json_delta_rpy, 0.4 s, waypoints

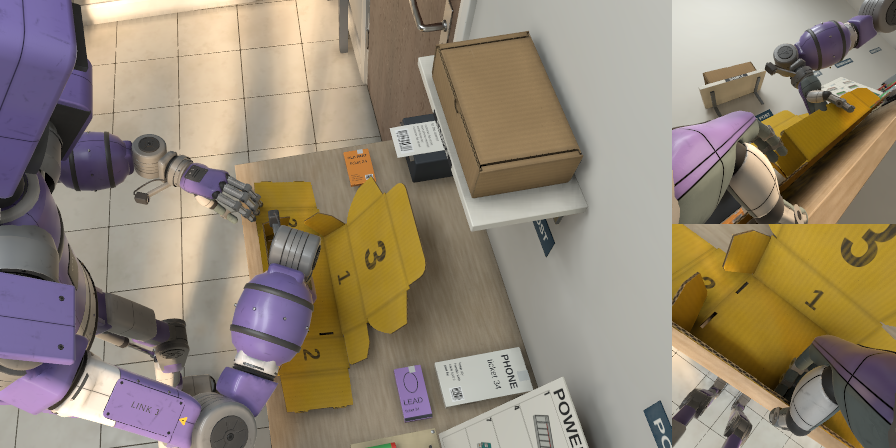R 336 -31 58, -70 -1 -72, 72 2 -70, 14, tips 15 31 124, 20 60 125, 4 61 125, -12 58 122. L 304 163 47, 60 -45 -67, -53 41 -75, 66, tips 15 -7 124, 21 -87 126, 4 -87 125, -13 -88 122. Base. Camera 392 -522 1214, 7 47 -88, 98 -18 -2

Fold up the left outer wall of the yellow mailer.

{"right": {"position": {"x": 1.2, "y": -0.4, "z": 2.8}, "rotation": {"roll": 0.0, "pitch": 1.8, "yaw": 0.0}, "grip": 0.14, "thumb": {"thumb_x": 0.6, "thumb_y": 1.4, "thumb_z": -0.4}, "index": {"index_x": 0.0, "index_y": -0.2, "index_z": 0.0}, "middle": {"middle_x": 0.0, "middle_y": 1.6, "middle_z": 0.7}, "ring": {"ring_x": 0.1, "ring_y": -0.5, "ring_z": -0.5}}, "left": {"position": {"x": 39.5, "y": -6.4, "z": -0.5}, "rotation": {"roll": 0.0, "pitch": 0.0, "yaw": -0.8}, "thumb": {"thumb_x": 0.1, "thumb_y": 0.0, "thumb_z": 0.0}, "index": {"index_x": 0.0, "index_y": -0.2, "index_z": 0.0}, "middle": {"middle_x": 0.0, "middle_y": 0.1, "middle_z": 0.0}, "ring": {"ring_x": 0.0, "ring_y": -0.8, "ring_z": 0.0}}, "base": {"forward": 0.2, "left": 0.1, "turn_left": 0.0}}
